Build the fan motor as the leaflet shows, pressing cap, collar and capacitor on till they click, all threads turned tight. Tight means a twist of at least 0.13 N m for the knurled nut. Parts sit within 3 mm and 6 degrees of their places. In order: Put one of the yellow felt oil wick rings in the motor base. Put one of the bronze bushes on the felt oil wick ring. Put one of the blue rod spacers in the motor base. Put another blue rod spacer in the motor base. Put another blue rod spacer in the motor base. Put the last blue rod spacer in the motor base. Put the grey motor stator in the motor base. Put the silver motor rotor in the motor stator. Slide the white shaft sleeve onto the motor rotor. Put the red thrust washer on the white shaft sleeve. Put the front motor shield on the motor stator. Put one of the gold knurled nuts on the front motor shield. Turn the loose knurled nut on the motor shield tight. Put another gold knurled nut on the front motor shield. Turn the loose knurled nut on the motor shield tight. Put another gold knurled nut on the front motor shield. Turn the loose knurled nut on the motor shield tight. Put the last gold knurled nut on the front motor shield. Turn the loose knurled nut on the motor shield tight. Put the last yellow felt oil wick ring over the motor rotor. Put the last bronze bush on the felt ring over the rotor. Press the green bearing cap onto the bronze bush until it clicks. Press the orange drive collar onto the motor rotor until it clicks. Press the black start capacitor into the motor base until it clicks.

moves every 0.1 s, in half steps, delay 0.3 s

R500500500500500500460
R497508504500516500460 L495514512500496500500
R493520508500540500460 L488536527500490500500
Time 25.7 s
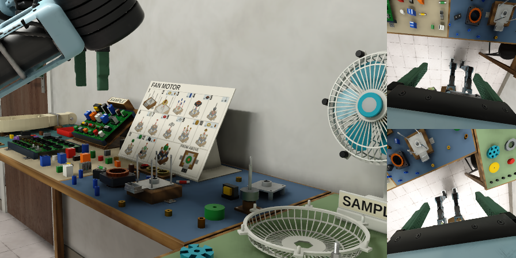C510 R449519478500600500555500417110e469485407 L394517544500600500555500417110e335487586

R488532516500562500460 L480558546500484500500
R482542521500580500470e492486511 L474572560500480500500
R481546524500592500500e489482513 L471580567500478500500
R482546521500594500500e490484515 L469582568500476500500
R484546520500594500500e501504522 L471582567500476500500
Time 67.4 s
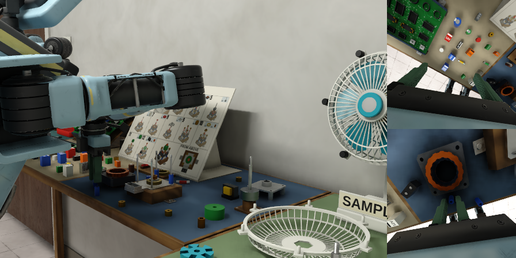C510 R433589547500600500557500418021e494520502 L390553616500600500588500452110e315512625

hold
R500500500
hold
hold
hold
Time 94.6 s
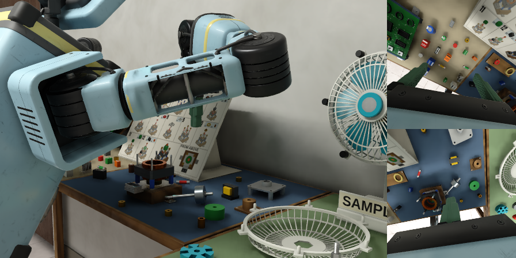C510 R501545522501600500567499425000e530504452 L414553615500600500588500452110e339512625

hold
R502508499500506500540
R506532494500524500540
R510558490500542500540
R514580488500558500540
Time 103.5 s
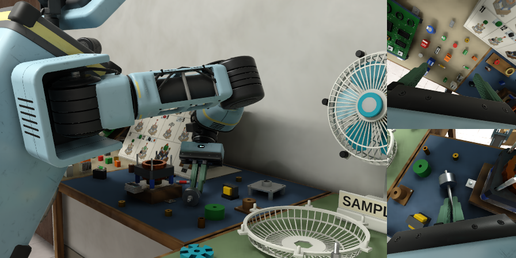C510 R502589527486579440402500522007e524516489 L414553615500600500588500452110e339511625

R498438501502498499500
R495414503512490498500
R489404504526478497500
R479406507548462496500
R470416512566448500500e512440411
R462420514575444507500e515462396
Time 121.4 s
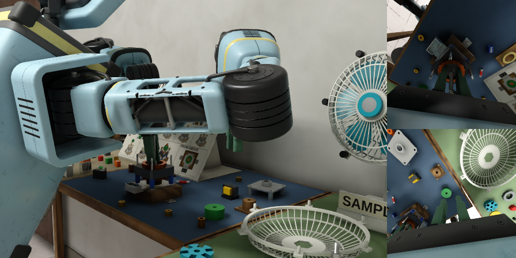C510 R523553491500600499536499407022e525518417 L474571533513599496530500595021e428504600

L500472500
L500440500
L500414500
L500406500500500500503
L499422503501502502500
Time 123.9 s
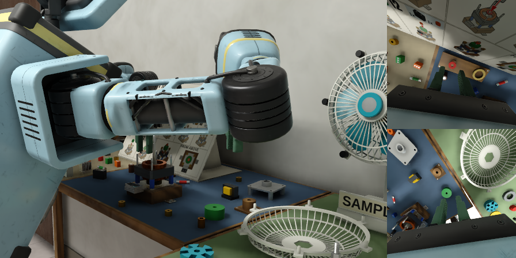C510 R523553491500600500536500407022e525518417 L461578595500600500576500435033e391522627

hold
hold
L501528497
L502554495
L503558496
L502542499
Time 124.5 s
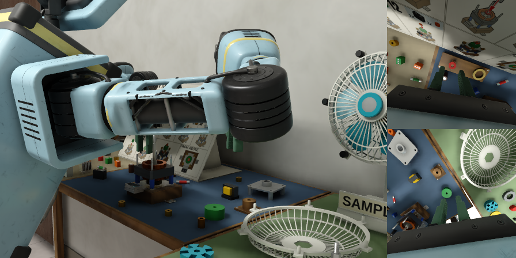C510 R523553491500600500536500407022e525518417 L461578596500600500576500435033e391522627

L500524500
hold
hold
L500500500500500500467
hold
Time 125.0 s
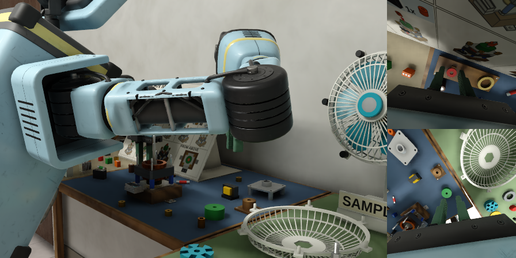C510 R523553491500600500536500407022e525518417 L461590595500600500576500435033e392528627

hold
hold
hold
hold
L500470500
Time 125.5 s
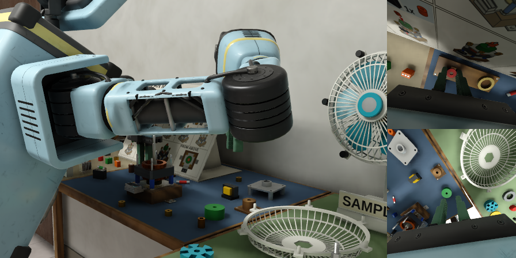C510 R523553491500600500536500407022e525518417 L462590595500600500576500435022e392528627

L502440495e500466500
L505424477e513460495
L511426453e528462489
L514434430e542462481
Re500502500 L519442414
L519446407e562466468
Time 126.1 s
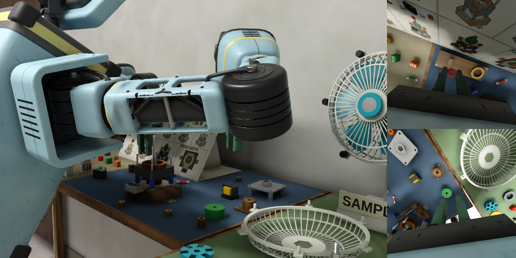C510 R523553491500600500536500407022e525518417 L462577591500600500576500435022e393523626

L519450407498500501500e561466466
L522444408
L519450407
L519446407
L518452405
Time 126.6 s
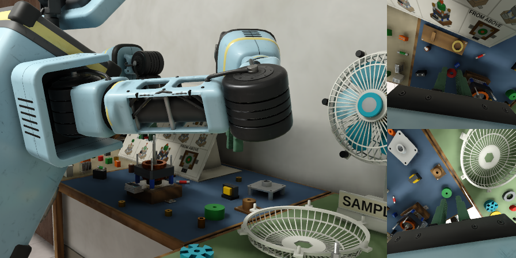C510 R523553491500600500536500407022e525518417 L467562568500600500576500435022e407513619

L519468403
L520486404e553478439
L516500422
L512506448
L506506474
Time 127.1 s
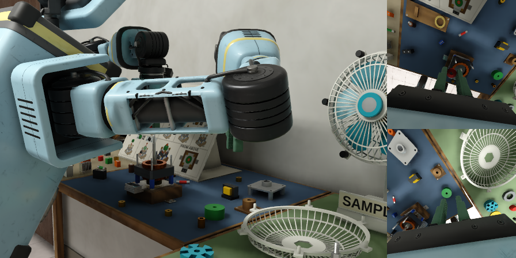C510 R523553491500600500536500407022e525518417 L472550542500600500576501435022e424504604

hold
hold
hold
hold
L501508502
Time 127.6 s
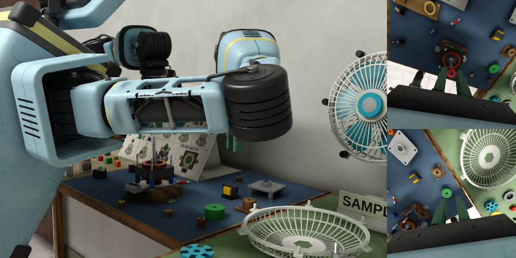C510 R523553491500600500536500407022e525518417 L474551533500600500576500435022e431503595

L499516503
L499518503
L501518502
L500522500
L500526500
L500524500
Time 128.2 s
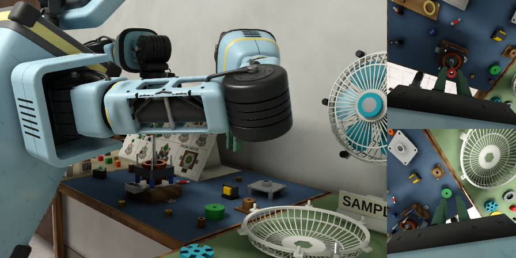C510 R523553491500600500536500407022e525518417 L474554533500600500576500435022e431504596

L500518500
hold
hold
L500500500
hold
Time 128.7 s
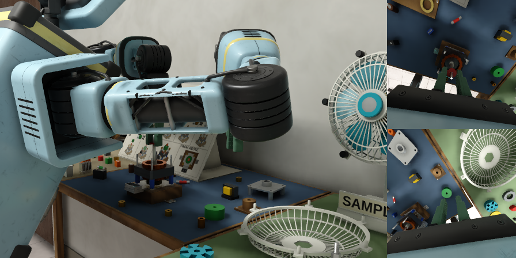C510 R523553491500600500536500407022e525518417 L474560533500600500576500435022e431508597

L500504500
L500526500
L500550500
L500550500
L500538500
L500520500
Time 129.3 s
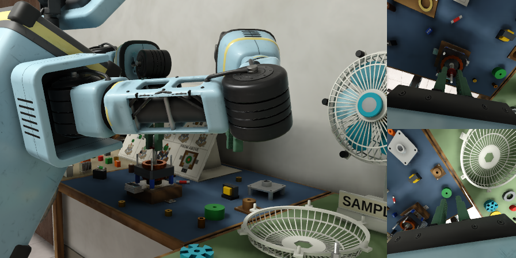C510 R523553491500600500536500407022e525518417 L474564533500600500576500435022e432509597

hold
hold
L500502500500500500510
L500502500500500500507
hold
hold
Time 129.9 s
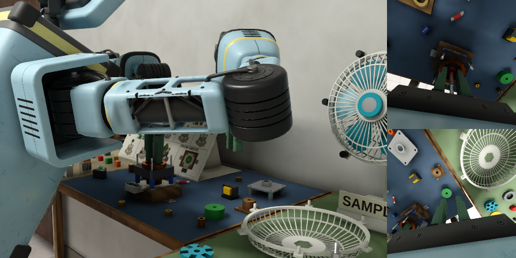C510 R523553491500600500536500407022e525518417 L474570533500600500576500435022e432513597

hold
hold
R513512523500492500540 L500472500
R526526547500486500540 L500442500
R536538569500480500540 L501418502e493452495
R543542581500476500540 L498408505e490446494
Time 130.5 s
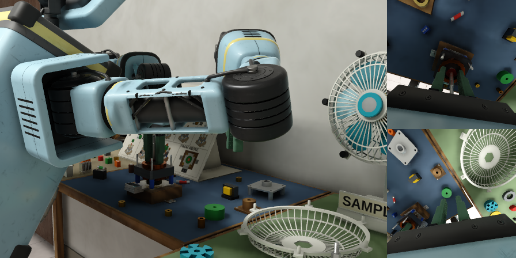C510 R524553492500600500537500407022e525518417 L474570533500600500576500435029e432514597

R546544587500474500533 L487422518e477458513
R546546587500472500500 L474450535500498500500
R547546588502472499500 L457480558500496500500
R547546588502474499500 L444498577500494500500
R546544587502474499500 L438506587498494501500
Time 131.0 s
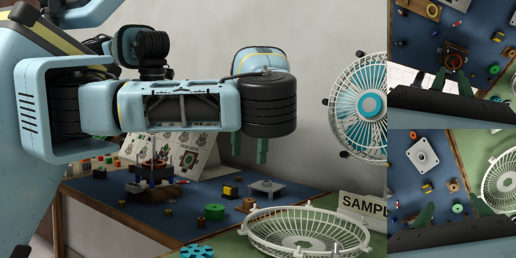C510 R534564512499600499555500417088e531520434 L472549536500600500576500435029e429502597

R544542583502474499500e500510582 L438506587500494500500
R536534565502480499500 L437506585501494502500
R524522544501486497500 L437506585501494502500e407508554
R513512523 L439506584500494500500
L437504585500494500500
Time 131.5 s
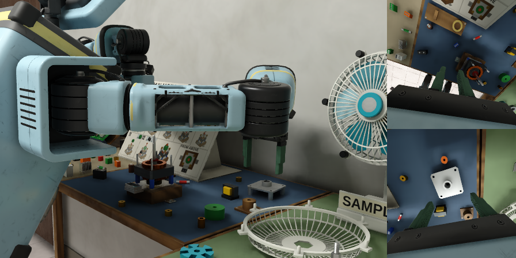C510 R546576534499600500574501433088e533525456 L457549557501600500580499440029e411504614

L437506585501494502500
L437506585501494502500
L437506585501494502500e393516518
L438506587501494502500
L437504585500494500500
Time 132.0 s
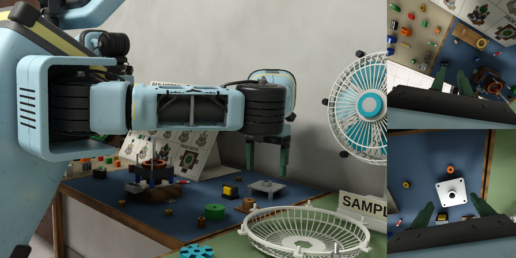C510 R549578538500600500577500436088e532526463 L440551580500600500583500444029e384509627

L437506585500494500500
L439506584501494502500
L442506580501494502500
L453504563501494502500e437506485
L469502543
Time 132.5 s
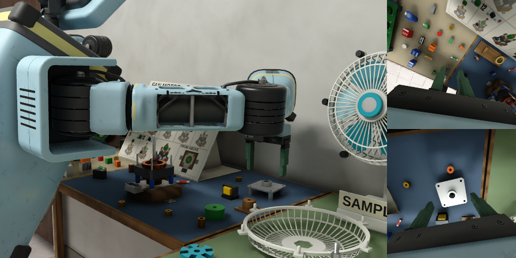C510 R549578538500600500577500436088e532526463 L423552603501600499586499449029e355515629

L487500521
L497502506
hold
L500500500
R500504500
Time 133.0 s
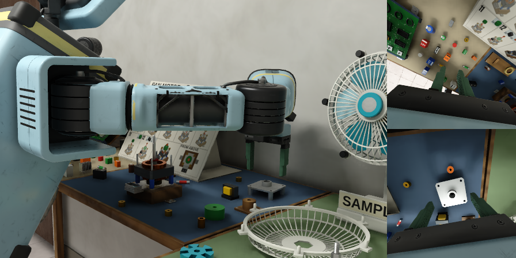C510 R549578538500600500577500436088e532526463 L414553615500600499587500452029e341518626

R503528501
R504552500
R504556500
R503544501
R500524500
hold
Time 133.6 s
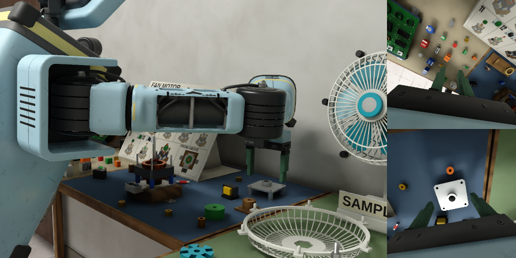C510 R549584539500600500577500436088e532529463 L414553615500600500588500452029e341518626

hold
R502500499500500500460
R500500500500500500460
R500500500500500500460
R500500500500500500490
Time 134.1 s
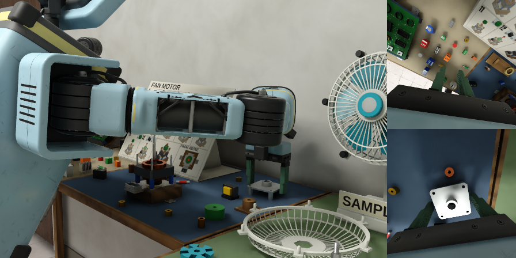C510 R549590539500600500577500436088e532531463 L414553615500600500588500452029e341518626

R500500500500500500490
R500500500500500500490
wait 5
R500470500
R497440499
R487418498
R471416498498502501500
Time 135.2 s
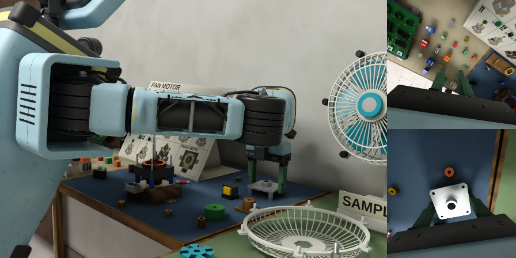C510 R549590538500600500577500436077e532531463 L414553615500600500588500452029e341518626

R443424497500504500500
R416440494500504500500
R407448492500504500500e500470491
R404450492499504503500
R402452493499506503500
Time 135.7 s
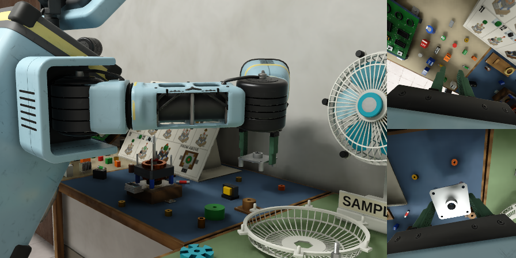C510 R540569538501600500575500434077e532523462 L414553615500600500588500452029e341518626

R403452494
R405450493500504500500
R405452493500506500500
R402454493499506503500
R400458493499506503500e489466534
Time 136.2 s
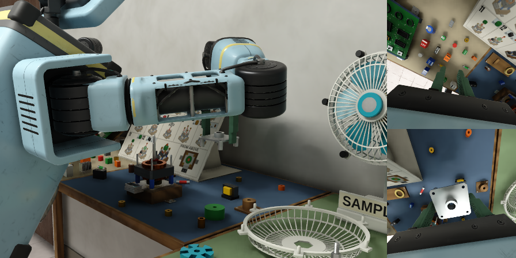C510 R515556536500600500573500431077e532516462 L414553615500600500588500452029e341517626

R396472494500506500500e486464540
R396486494500504500500e484472545
R410504495501504502500e486482540
R431520495499504503500e490500535
R460532497e496512523
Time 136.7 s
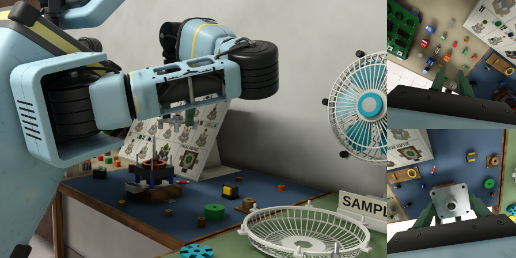C510 R487545534501600500569500427077e529508470 L414553615500600500588500452029e341517626

R486538499e500516509
R498526501
hold
hold
R500498500
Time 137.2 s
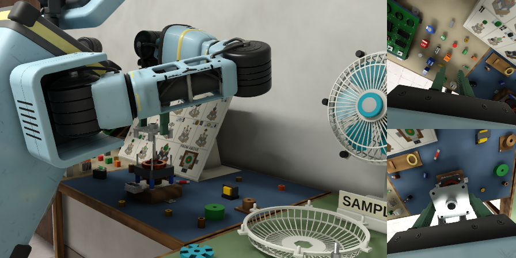C510 R475552533500600500567500426077e527508477 L414553615500600500588500452029e341517626

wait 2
R503504501
R503512501
R503520501
R502526499
R500530500
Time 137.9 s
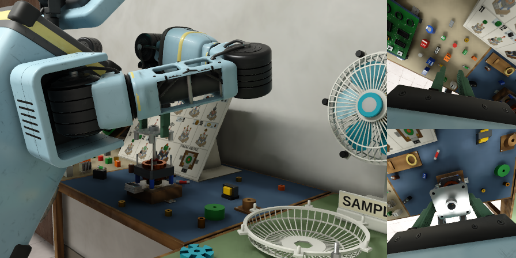C510 R475553533500600500567500426077e527509477 L414553615500600500588500452029e341517626

R500530500
R500528500
R500522500
R500512500
hold
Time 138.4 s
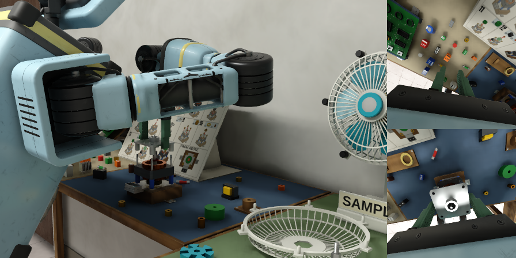C510 R475561533500600500567500426077e528513477 L414553615500600500588500452029e341517626

hold
hold
R500516500
R500532500
R500534500
R500524500
